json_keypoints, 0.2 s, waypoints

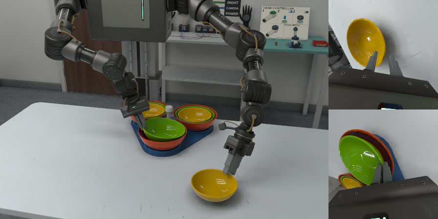R 389 127 95, -7 32 -94, 21 -92 -33, 3. L 596 483 61, 34 -29 -90, -68 58 -44, 32. Base. Camera 1577 423 739, -89 -16 -42, -17 99 0
{"right": {"points": [398.0, 89.0, 208.6, 386.6, 138.2, 99.1, 391.5, 116.8, 91.4]}, "left": {"points": [556.1, 517.5, 168.1, 578.8, 497.6, 49.1, 614.1, 467.7, 72.1]}, "base": [0.0, 0.0, 0.000]}

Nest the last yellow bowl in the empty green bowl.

{"right": {"points": [397.8, 88.2, 197.4, 387.0, 136.3, 87.5, 391.2, 117.9, 80.9]}, "left": {"points": [559.1, 513.7, 158.0, 586.3, 490.4, 41.8, 613.0, 468.2, 59.0]}}
